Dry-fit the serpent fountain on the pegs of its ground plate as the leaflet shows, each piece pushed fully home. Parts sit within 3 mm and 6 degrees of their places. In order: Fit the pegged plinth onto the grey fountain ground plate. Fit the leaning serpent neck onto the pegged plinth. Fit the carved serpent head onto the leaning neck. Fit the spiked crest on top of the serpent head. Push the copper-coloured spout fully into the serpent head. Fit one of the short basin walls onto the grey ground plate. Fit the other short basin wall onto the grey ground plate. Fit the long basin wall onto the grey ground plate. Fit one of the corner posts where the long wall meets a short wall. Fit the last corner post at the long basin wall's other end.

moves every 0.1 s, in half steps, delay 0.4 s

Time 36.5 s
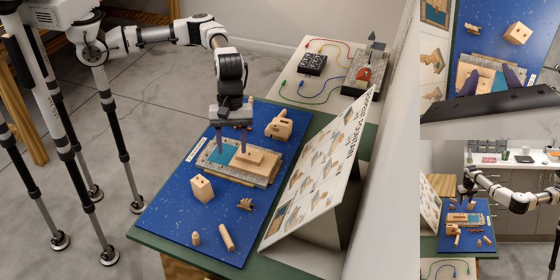C541 R508674440498596471400500506052e488632545

R480498487508564496500
R482498488506564495500
R482498488506562495500
R483500486504562493500
R482500483504564493500
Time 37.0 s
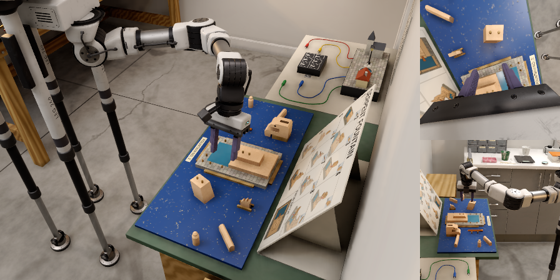C541 R501673436486598484424499565052e488630532

R481500485503564492500
R481500485503562492500
R482502483501562491500
R482504480500564493500
R482506480500564493500
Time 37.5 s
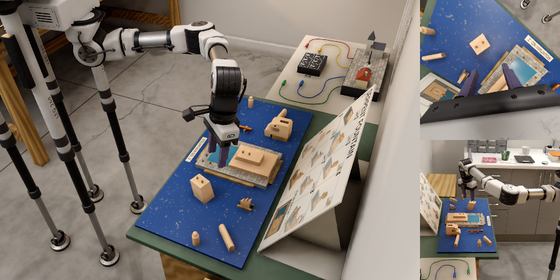C541 R497673433486599496467499594052e488629524

R482506480498564492500
R480508479498562492500
R480512477497562493500
R481520478495558494500
R484526482495552494500
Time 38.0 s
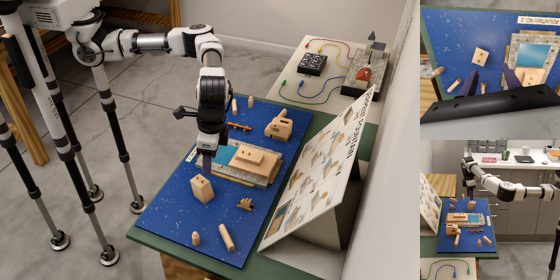C541 R492674428493600502530500596052e486628515

R490522490498536496500
R495516497499520497500
R500510500500508500500
R500504500
hold
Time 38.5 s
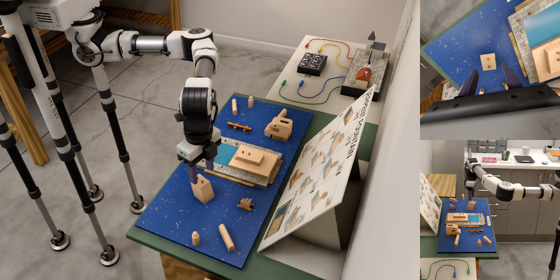C541 R487679423499600501570500571052e486630512

hold
hold
R502522501e502522501
R501544503e502528504
R499552502e502530504
R500544500e501526503
